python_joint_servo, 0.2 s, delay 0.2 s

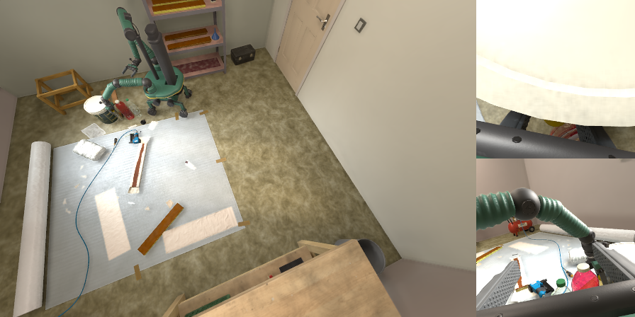R joints 18 29 10 145 95 80 3, 382 16 523, 27 96 -7, 96 -27 6, 110. L joints 9 80 -13 52 30 38 137, 669 336 175, 23 -4 -97, -19 -98 0, 54. Torso joints 89. Base. Camera -1017 1707 2059, -2 -39 -92, -100 -5 5
right.servo_j([0.316, 0.499, 0.177, 2.524, 1.665, 1.403, 0.049])
right.gripper.move(0.110)
left.servo_j([0.163, 1.401, -0.235, 0.907, 0.522, 0.672, 2.388])
left.gripper.move(0.054)
torso.move(0.089)
base.move(0.000, 0.000, 0.000)

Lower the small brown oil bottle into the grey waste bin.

left.servo_j([0.163, 1.403, -0.237, 0.901, 0.520, 0.676, 2.391])
left.gripper.move(0.047)
